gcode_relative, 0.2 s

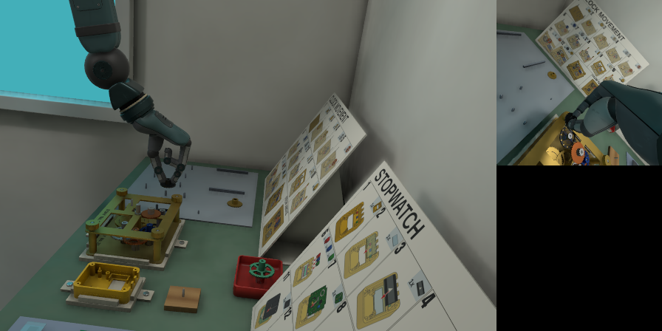R 536 -198 911, 0 0 -100, 91 -42 0, 1, tips 15 35 124, 16 56 125, 7 45 63. Base. Camera 257 -950 1230, 49 80 -33, 87 -49 10

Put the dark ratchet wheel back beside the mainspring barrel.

G91 G1 X-41.4 Y2.9 Z-0.7 A0.0 B0.0 C-1.8 S0.0
